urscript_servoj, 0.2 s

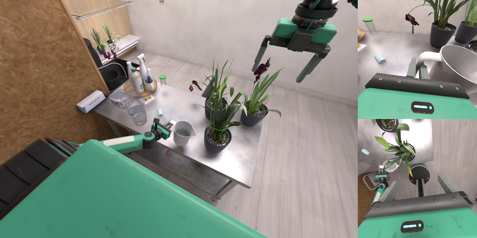R joints 115 22 -93 89 -67 97 -113, 576 -50 617, 0 0 -100, 0 -100 0, 110. L joints -1 50 -38 106 140 31 84, 562 328 153, 93 -9 -35, -12 -99 -9, 9. Torso joints 933. Camera 124 38 839, 56 29 -77, 46 -89 0
servoj([2.0147, 0.3872, -1.6262, 1.5460, -1.1631, 1.6929, -1.9684]) # right
rq_move(0) # right
servoj([-0.0193, 0.8813, -0.6593, 1.8566, 2.4381, 0.5466, 1.4667]) # left
rq_move(235) # left
set_torso([0.933])

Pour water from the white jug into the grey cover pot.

servoj([2.0147, 0.3873, -1.6262, 1.5471, -1.1634, 1.6923, -1.9678]) # right
servoj([-0.0517, 0.8414, -0.6768, 1.9809, 2.4718, 0.7995, 1.3700]) # left
rq_move(255) # left
